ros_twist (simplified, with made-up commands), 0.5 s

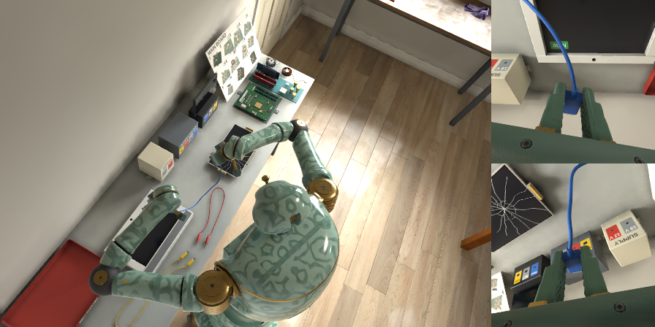R 461 -134 249, 42 0 -91, 1 100 0, 19. L 445 178 246, 38 3 -93, -8 100 0, 19. Base. Camera -41 432 1525, 28 -43 -86, -67 -73 15

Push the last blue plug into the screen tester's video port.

right_twist: {linear: {x: 0.000, y: 0.000, z: 0.000}, angular: {x: 0.00, y: 0.00, z: 0.00}}
right_gripper: {position: 0.000}
left_twist: {linear: {x: -0.024, y: -0.022, z: 0.009}, angular: {x: 0.00, y: -0.03, z: -0.12}}
left_gripper: {position: 0.010}
cmd_vel: {linear: {x: 0.000, y: 0.000}, angular: {z: 0.000}}
